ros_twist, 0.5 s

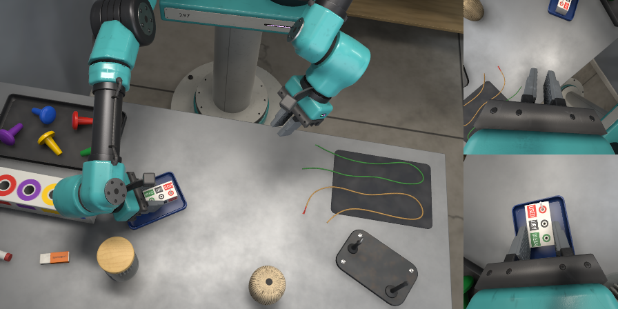R 777 -147 29, -35 62 -71, 87 49 0, 40. L 648 124 190, 36 -45 -82, -79 -62 0, 15. Camera 1167 20 1071, -45 0 -90, -10 99 5

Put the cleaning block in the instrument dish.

right_twist: {linear: {x: 0.000, y: 0.000, z: 0.010}, angular: {x: 0.00, y: 0.00, z: 0.00}}
right_gripper: {position: 0.051}
left_twist: {linear: {x: 0.000, y: 0.000, z: 0.000}, angular: {x: 0.00, y: 0.00, z: 0.00}}
left_gripper: {position: 0.015}
